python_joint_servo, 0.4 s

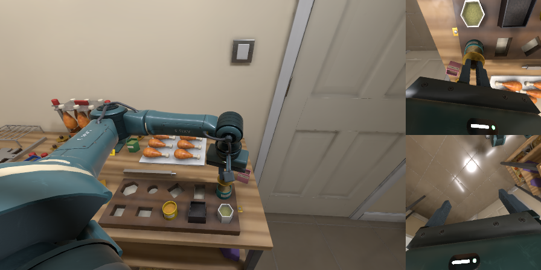R joints 143 81 -111 111 -70 116 -146, 330 -399 330, 0 0 -100, 0 100 0, 110. L joints 79 48 -83 116 -106 91 -98, 436 189 117, 15 5 -99, -27 96 0, 13. Torso joints 337. Base. Head 34 34. Camera 102 50 523, 68 46 -57, 56 -83 0
right.servo_j([2.495, 1.410, -1.942, 1.945, -1.222, 2.018, -2.553])
right.gripper.move(0.110)
left.servo_j([1.379, 0.842, -1.443, 2.020, -1.854, 1.594, -1.702])
left.gripper.move(0.013)
torso.move(0.337)
base.move(0.000, 0.000, 0.000)
head.move(0.599, 0.602)

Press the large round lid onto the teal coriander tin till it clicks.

left.servo_j([1.320, 0.834, -1.483, 1.997, -1.934, 1.533, -1.702])
left.gripper.move(0.000)
